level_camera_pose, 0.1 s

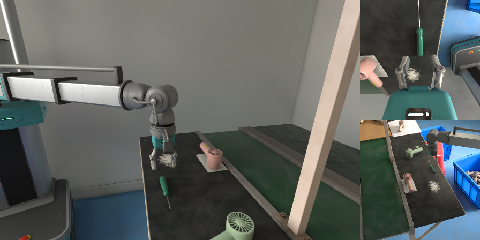R -44 283 449, 0 100 0, -96 0 -27, 44. Camera 1112, 0 31 95, 100 -1 0
R489571362500600500404500473044

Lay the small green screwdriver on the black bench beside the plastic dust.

R489575362
